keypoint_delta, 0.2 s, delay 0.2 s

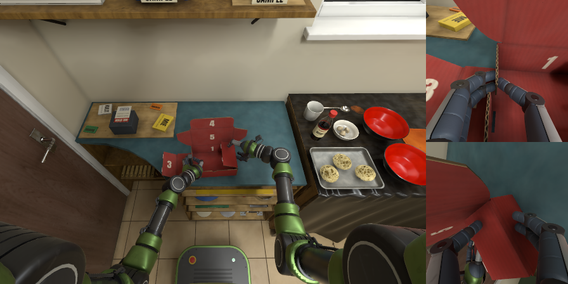R 100 820 483, -53 75 40, 66 66 -36, 53, tips 0 -34 145, 12 34 146, -12 38 146. L -102 869 461, -9 56 82, 100 4 8, 0, tips 0 6 143, 12 -8 146, -12 -7 146. Base. Head 0 57. Camera 906, 0 84 54, 100 0 0

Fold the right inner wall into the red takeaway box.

R470513484536510526541482556t500506500i500496500m500495500 L500514501502493504502493504t500479488i500520491m500518491 B500500500
